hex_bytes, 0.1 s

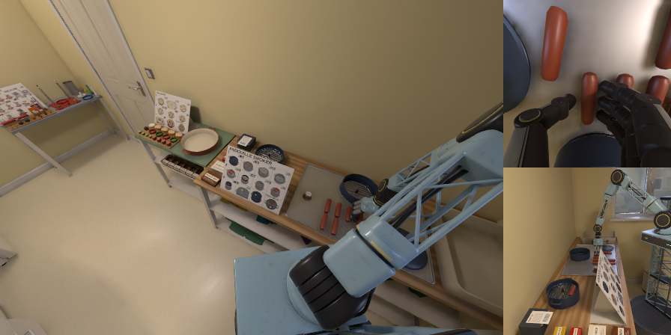R 626 901 427, -1 100 0, -88 0 47, 39, tips 0 -32 176, 30 30 178, 0 30 179, -30 30 178. Base. Camera 933, 0 74 67, 100 0 0

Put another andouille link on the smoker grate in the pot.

800800800800800800CDE8008268008007CD8008007D98008007DA800800800800
